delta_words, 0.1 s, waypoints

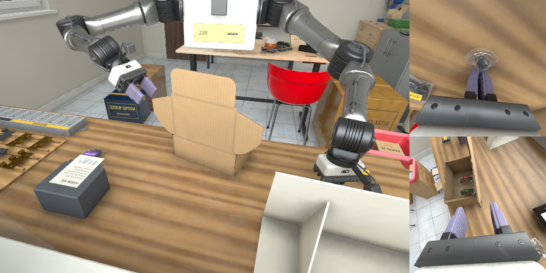R -177 282 676, 69 61 -39, -50 1 -87, 48. L 338 464 465, 0 100 0, -100 0 -6, 6. Base. Camera 480, 0 54 84, 100 -1 0

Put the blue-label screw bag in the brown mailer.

R away 1 tipleft 1 L up 80 tipaway 0 close 2 B500500500
